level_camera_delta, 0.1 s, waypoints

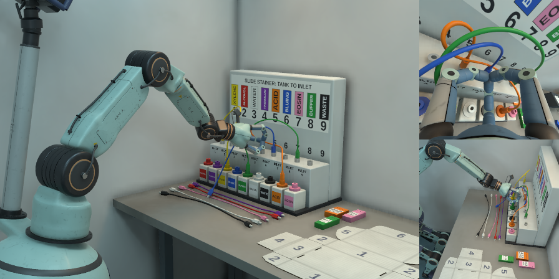R 196 402 1847, 84 31 45, 49 -6 -87, 1, tips 0 -9 130, 7 4 130, -7 3 130. Base. Camera 610, 0 21 98, 100 0 0

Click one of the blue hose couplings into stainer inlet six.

R445496492500500499505t500498503i502502503m498502503 B500500500
